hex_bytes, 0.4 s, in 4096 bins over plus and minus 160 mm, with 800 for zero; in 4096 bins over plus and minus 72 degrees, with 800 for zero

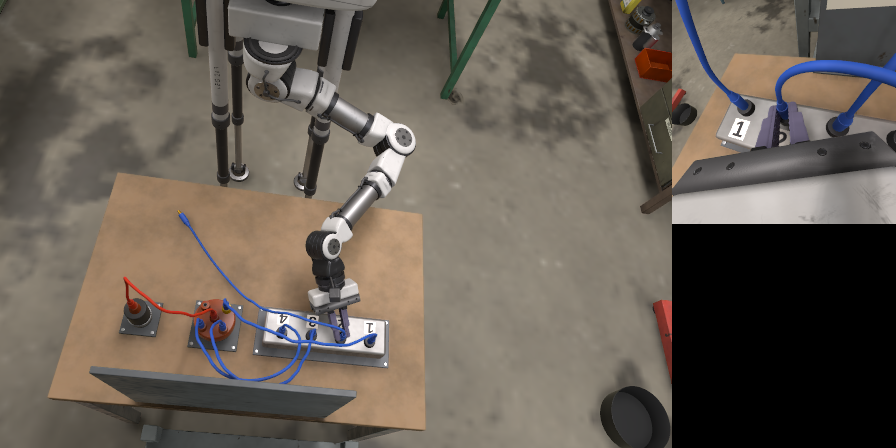R 203 1165 293, 29 60 -74, -94 1 -35, 14. Base. Camera 1256, 14 88 44, 99 -16 0

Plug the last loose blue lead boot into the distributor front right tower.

8008008008007FC7FFBD5800800800
